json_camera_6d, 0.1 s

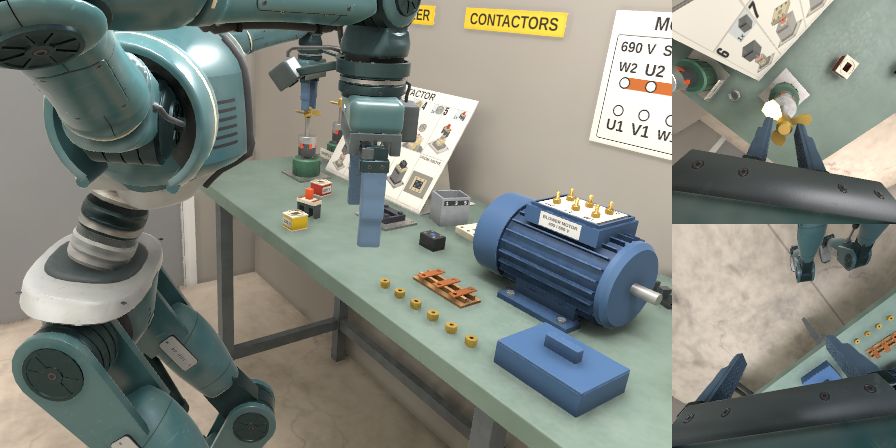R 27 -12 592, -5 93 36, -6 -36 93, 110. L -74 -324 1570, -5 93 36, -41 31 -86, 31. Base. Camera 1264, 5 -93 -36
{"right": {"position": [0.027, -0.012, 0.592], "rotation": [-0.997, -0.030, -0.071, -0.055, -0.361, 0.931], "gripper": 0.110}, "left": {"position": [-0.074, -0.324, 1.570], "rotation": [0.913, 0.190, -0.362, -0.405, 0.308, -0.861], "gripper": 0.031}, "base": [0.000, 0.000, 0.000]}

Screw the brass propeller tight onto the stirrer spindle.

{"right": {"position": [0.027, -0.013, 0.592], "rotation": [-0.997, -0.030, -0.071, -0.055, -0.361, 0.931], "gripper": 0.110}, "left": {"position": [-0.075, -0.322, 1.571], "rotation": [0.992, 0.010, 0.128, 0.116, 0.360, -0.926], "gripper": 0.031}, "base": [0.000, 0.000, 0.000]}
